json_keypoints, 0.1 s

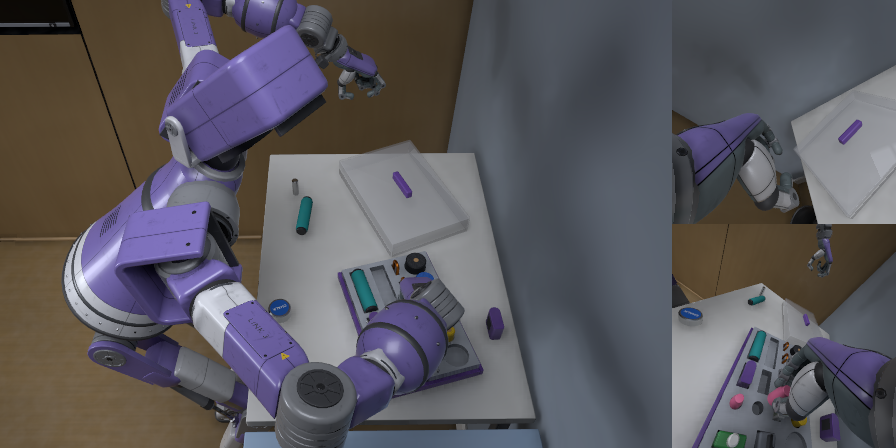R 435 -130 130, 0 0 -100, -1 100 0, 14, tips 14 29 124, 23 57 125, 6 60 125, -10 43 56. L 362 438 221, 0 0 -100, -99 -17 0, 18, tips 17 -24 106, 17 -70 108, 6 -44 74, -10 -41 65. Base. Camera 290 -776 1141, 1 66 -75, 100 -1 0
{"right": {"points": [434.7, -129.3, 249.6, 435.1, -146.6, 129.6, 434.7, -112.9, 129.5], "thumb": [14.3, 29.5, 124.1], "index": [23.3, 56.8, 125.0], "middle": [5.7, 59.5, 125.2], "ring": [-10.3, 43.2, 55.7]}, "left": {"points": [362.3, 437.8, 341.4, 343.2, 434.9, 221.4, 380.8, 441.2, 221.3], "thumb": [17.0, -23.7, 106.2], "index": [16.8, -70.0, 107.7], "middle": [6.4, -43.8, 74.1], "ring": [-9.8, -40.6, 65.5]}, "base": [0.0, 0.0, 0.000]}

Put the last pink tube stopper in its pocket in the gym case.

{"right": {"points": [434.3, -129.3, 249.5, 434.6, -140.0, 129.5, 434.4, -119.7, 129.4], "thumb": [14.1, 37.7, 122.1], "index": [22.5, 52.7, 123.5], "middle": [5.7, 56.0, 123.8], "ring": [-10.3, 43.0, 55.8]}, "left": {"points": [362.1, 437.6, 341.6, 343.0, 434.7, 221.6, 380.7, 441.0, 221.6], "thumb": [16.9, -22.7, 108.2], "index": [16.7, -71.9, 110.7], "middle": [6.4, -43.8, 76.1], "ring": [-9.7, -40.6, 65.2]}, "base": [0.0, -0.1, 0.000]}
